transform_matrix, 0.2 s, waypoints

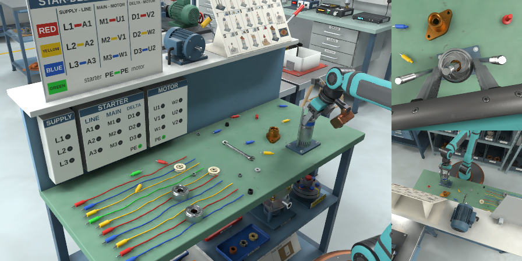R 490 -78 128, 42 2 -91, 6 -100 0, 57. Base. Camera -304 1097 811, 70 -53 -48, -60 -80 2
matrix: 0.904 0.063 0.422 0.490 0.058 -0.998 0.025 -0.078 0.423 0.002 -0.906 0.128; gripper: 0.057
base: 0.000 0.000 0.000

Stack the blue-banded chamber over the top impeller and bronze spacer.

matrix: 0.905 0.067 0.421 0.490 0.061 -0.998 0.027 -0.077 0.422 0.001 -0.907 0.119; gripper: 0.051
